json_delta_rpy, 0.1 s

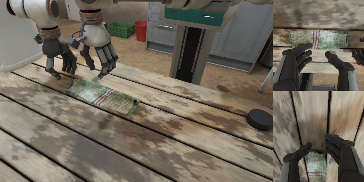R 592 -364 40, -1 0 -100, -100 -6 1, 36, tips 0 -27 145, 23 26 146, 0 26 146, -23 26 147. L 595 -178 115, 0 0 -100, -5 -100 0, 36, tips 0 28 145, 23 -26 147, 0 -26 147, -23 -26 146. Base. Camera 965 147 402, -70 -35 -62, -46 89 2

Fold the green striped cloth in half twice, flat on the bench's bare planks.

{"right": {"position": {"x": 0.8, "y": 11.4, "z": -4.0}, "rotation": {"roll": -0.1, "pitch": 0.2, "yaw": 2.4}}}
